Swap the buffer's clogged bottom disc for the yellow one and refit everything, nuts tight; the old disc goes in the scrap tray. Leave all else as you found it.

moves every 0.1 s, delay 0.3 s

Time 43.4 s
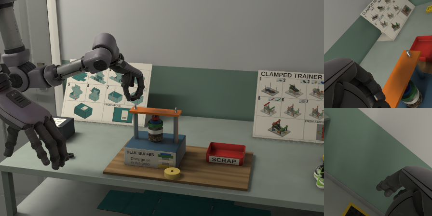C519 R437593449500600500597500475096t515488623i526605624m505606625r484606622l460602603e342585464 L464627635500600500429500430022t515471624i522435625m505435625r488457555l472460551e368603625

L460544500500495500500
L465547499500495500500
L471549500500496500500
L477551500500496500500
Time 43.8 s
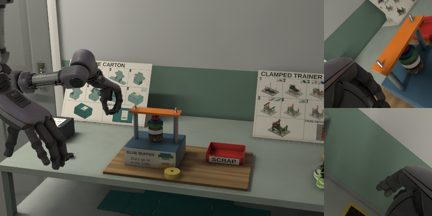C519 R437593449500600500597500475096t515488623i526605624m505606625r484606622l460602603e342585464 L446643635500600500434500425022t515471624i522435625m505435625r488457555l472460551e348601623

L480554500500495500500
L486553499500495500500
L491551500500496500500
L496541500500497500500
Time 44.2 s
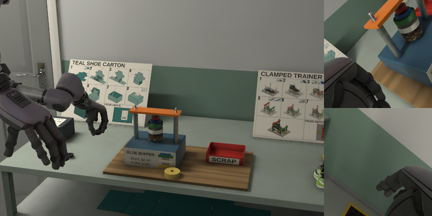C519 R437593449500600500597500475096t515488623i526605624m505606625r484606622l460602603e342585464 L436662635500600500438500421022t515471624i522435625m505435625r488457555l472460551e341599623

L498531500
L500522500499499500500
L500516501
L501508501
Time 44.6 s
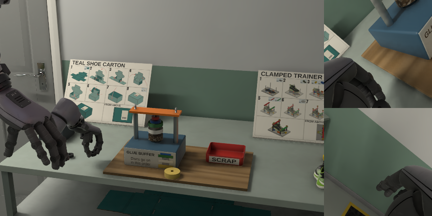C519 R437593449500600500597500475096t515488623i526605624m505606625r484606622l460602603e342585464 L433683634500600500443500418022t515471624i522435625m505435625r488457555l472460551e345600623

L500503500
hold
hold
Lt502489497i499506498m500505498
